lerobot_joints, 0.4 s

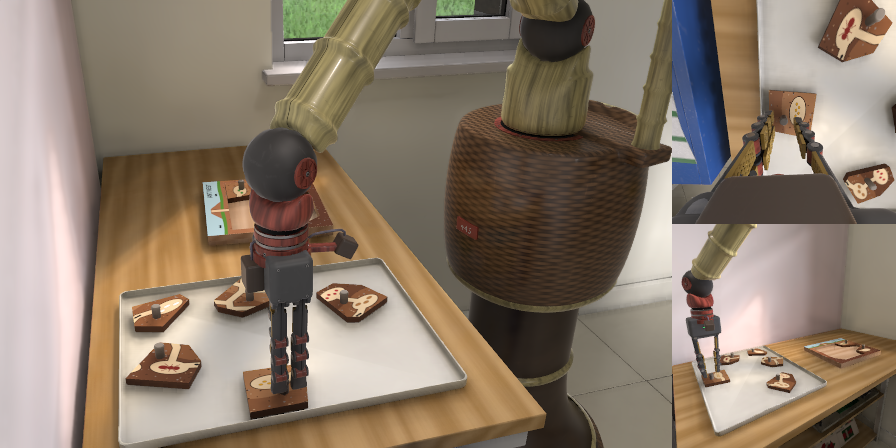R joints -20 50 21 60 0 48 30, 731 251 58, 1 0 -100, -18 -98 0, 31. Torso joints 249. Base. Camera 1025 872 594, -46 -77 -44, -86 51 1
{"j1.pos": -19.7, "j2.pos": 49.7, "j3.pos": 20.8, "j4.pos": 60.4, "j5.pos": -0.2, "j6.pos": 48.1, "j7.pos": 30.1, "grip.pos": 24, "t1.pos": 248.7, "forward.pos": 0.0, "left.pos": 0.0, "turn_left.pos": 0.0}

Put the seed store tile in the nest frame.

{"j1.pos": -19.7, "j2.pos": 51.1, "j3.pos": 21.2, "j4.pos": 59.7, "j5.pos": -0.3, "j6.pos": 47.1, "j7.pos": 30.1, "grip.pos": 6, "t1.pos": 248.6, "forward.pos": 0.1, "left.pos": 0.0, "turn_left.pos": 0.0}
